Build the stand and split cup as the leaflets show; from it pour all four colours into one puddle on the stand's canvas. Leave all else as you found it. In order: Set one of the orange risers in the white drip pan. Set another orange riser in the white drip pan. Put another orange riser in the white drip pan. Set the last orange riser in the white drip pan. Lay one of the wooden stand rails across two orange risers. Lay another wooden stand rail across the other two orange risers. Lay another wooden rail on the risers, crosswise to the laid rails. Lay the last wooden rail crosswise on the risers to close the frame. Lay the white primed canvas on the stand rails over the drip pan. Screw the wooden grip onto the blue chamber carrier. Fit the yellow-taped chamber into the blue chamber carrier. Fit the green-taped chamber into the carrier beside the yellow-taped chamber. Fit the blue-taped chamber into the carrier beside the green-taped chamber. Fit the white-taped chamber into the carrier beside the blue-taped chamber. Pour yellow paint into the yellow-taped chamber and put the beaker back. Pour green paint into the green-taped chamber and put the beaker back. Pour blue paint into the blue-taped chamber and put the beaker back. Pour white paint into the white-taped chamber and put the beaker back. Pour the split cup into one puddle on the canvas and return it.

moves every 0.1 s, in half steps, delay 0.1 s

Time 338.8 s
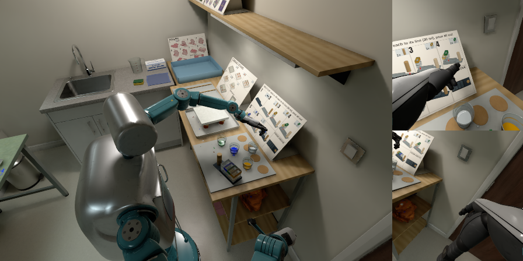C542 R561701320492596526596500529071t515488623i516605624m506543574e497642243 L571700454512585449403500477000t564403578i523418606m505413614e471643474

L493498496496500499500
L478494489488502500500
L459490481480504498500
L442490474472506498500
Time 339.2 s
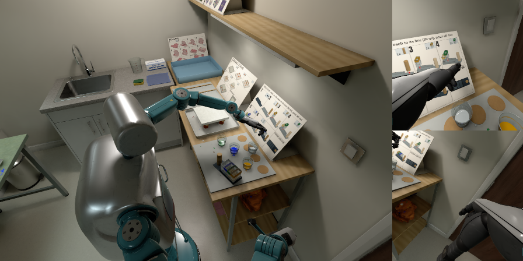C542 R561701320492596526596500529071t515488623i516605624m506543574e497642243 L568699453512582444402500478000t565404579i523419605m505415612e467643478

L431486467466508497500
L426484464464510497500
L422486461462510496500
L420490461460510496500
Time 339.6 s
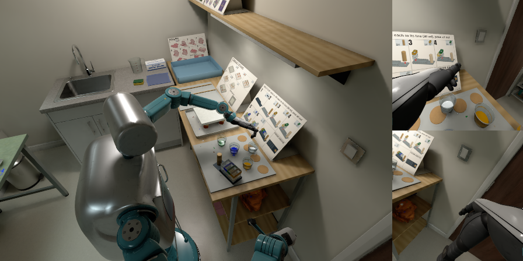C542 R561701320492596527596500529071t515488623i516605624m506543574e497642243 L553696445510567426401497484000t565404579i523419605m505415612e453649486

L420496461460508496500e426564523
L422502461460508496500e430574514
L422508461460510496500e432576504
L423512460460510496500e435574497
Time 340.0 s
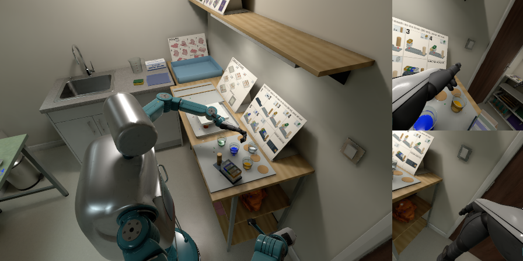C542 R561701320492596526596500529071t515488623i516605624m506543574e497643243 L537694436507543410400497491000t565404579i523419605m505415612e438662490

L423516460462510496500e437574489
L423522458462510498500e439576481
L426522460462510498500e442572476
L435522466466508497500e449566471
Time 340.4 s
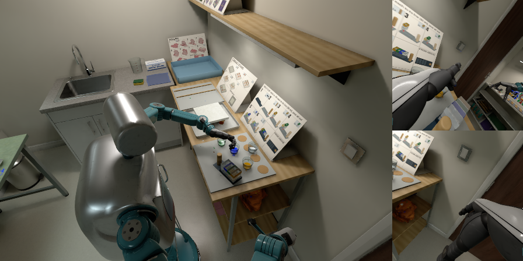C542 R561701320492596527596500529071t515488623i516605624m506543574e497643243 L520697427502518402400498498000t565404579i523419605m505415612e425677487

L450516473474506497500e459552473
L467512481482504498500e472538478
L480506490490502500500e484522487
hold
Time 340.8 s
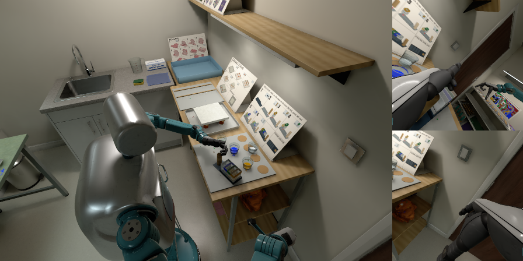C542 R561701320492596526596500529071t515488623i516605624m506543574e497642243 L511699423498501400400500502000t565404579i523419605m505415612e418685482

L498502498
hold
hold
hold
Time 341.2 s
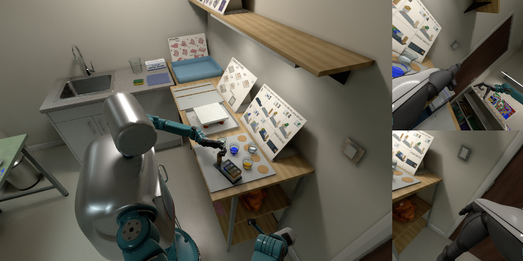C542 R561701320492596526596500529071t515488623i516605624m506543574e497642243 L510699422498500400400500502000t565404579i523419605m505415612e418686482

hold
hold
L500516502
L497532504e498528481
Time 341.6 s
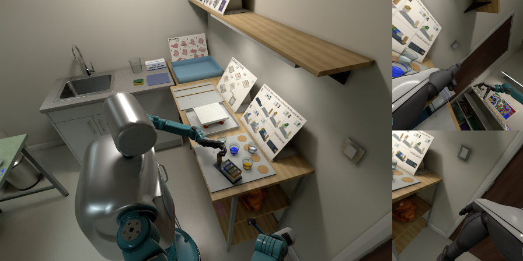C542 R561701320492596526596500529071t515488623i516605624m506543574e497642243 L510699422498500400400500502000t565404579i523419605m505415612e418686482

L497540504e495538474
L498540502e497536473
L500536502e499534473
L500534500e500532471
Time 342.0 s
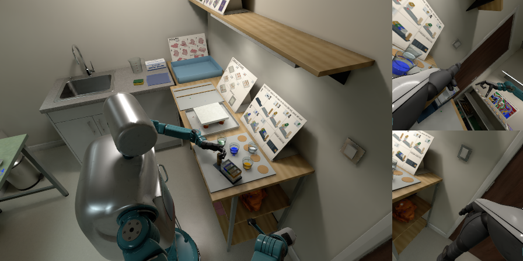C542 R561701320492596526596500529071t515488623i516605624m506543574e497643243 L510707423498500400400500502000t565404579i523419605m505415612e418694476

L500530500e501526476
L500524500e502518482
L498516500
hold
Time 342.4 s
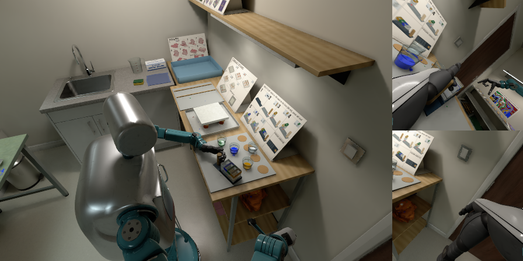C542 R561701320492596526596500529071t515488623i516605624m506543574e497642243 L510713423498500400400500502000t565404579i523419605m505415612e418698472

hold
L500500500
Li500501500
L500492500
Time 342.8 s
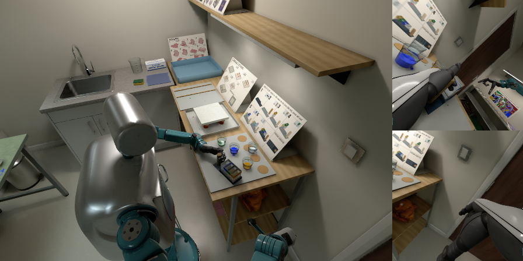C542 R561701320492596526596500529071t515488623i516605624m506543574e497642243 L510713423498500400400500502000t565404579i523419605m505415612e418698473

L500476500e494500499
L500460500i499501500e491498502
L500454500
L500458500
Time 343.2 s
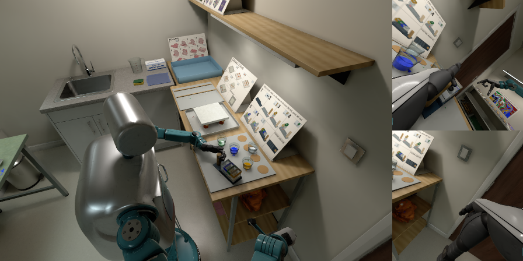C542 R561701320492596526596500529071t515488623i516605624m506543574e497643243 L510708423498500400400500502000t565404579i523420605m505415612e416697474

L500468500
L500480500i501500500
hold
hold
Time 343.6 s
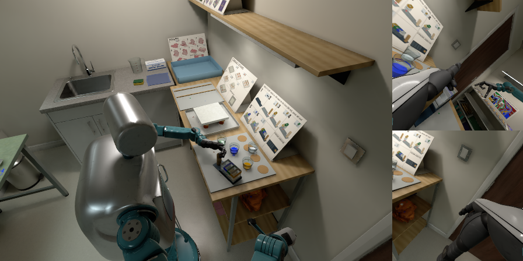C542 R561701320492596526596500529071t515488623i516605624m506543574e497643243 L510702423498500400400500502000t565404579i523420605m505415612e416695475

L500500500
hold
hold
hold
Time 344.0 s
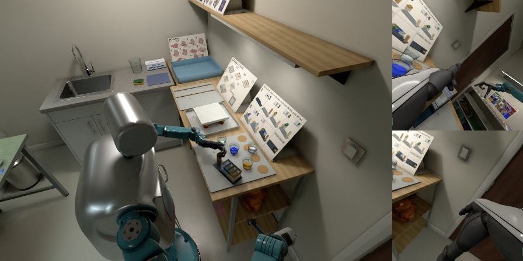C542 R561701320492596526596500529071t515488623i516605624m506543574e497643243 L510702423498500400400500502000t565404579i523420605m505415612e416695475

hold
L500516498
L503532495
L503542495
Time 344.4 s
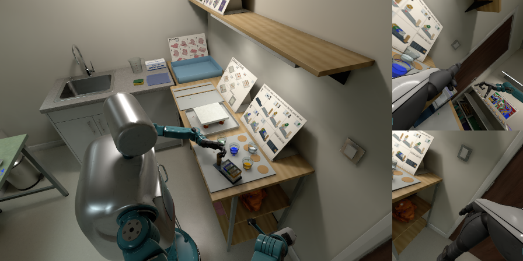C542 R561701320492596526596500529071t515488623i516605624m506543574e497643243 L510704423498500400400500502000t565404579i523420605m505415612e416696474

L500540498
L500536500
L500530500
L500518500
